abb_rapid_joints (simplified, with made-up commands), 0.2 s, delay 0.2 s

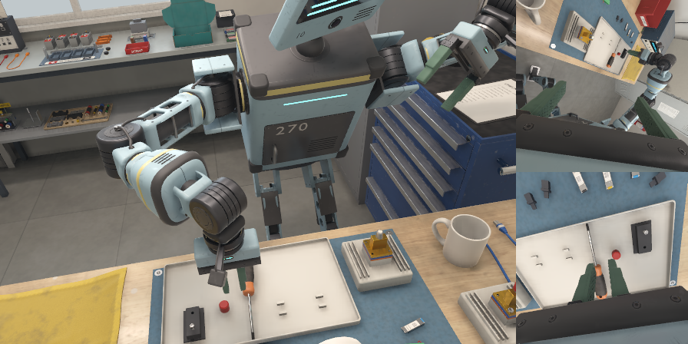R joints 124 45 -91 85 -84 94 -138, 569 -292 113, -1 1 -100, -4 -100 -1, 21. L joints 164 63 -100 113 -40 68 -112, 403 173 363, 16 -69 -71, 17 -69 70, 110. Torso joints 411. Base. Camera 1041 -293 740, -78 11 -61, 20 98 -7
T_ROB_R: MoveAbsJ [123.9,45.2,-91.5,84.9,-84.3,94.4,-138.0], v10, fine, tool0;
T_ROB_R: g_MoveTo 21.1;
T_ROB_L: MoveAbsJ [163.6,62.6,-100.2,113.5,-39.9,68.4,-111.8], v10, fine, tool0;
T_ROB_L: g_MoveTo 110.0;
Set_torso [411.0];
Set_base [0.0,0.0,0.0];

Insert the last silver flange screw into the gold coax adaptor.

T_ROB_R: MoveAbsJ [121.6,49.9,-91.3,76.0,-86.9,93.7,-151.6], v300, fine, tool0;
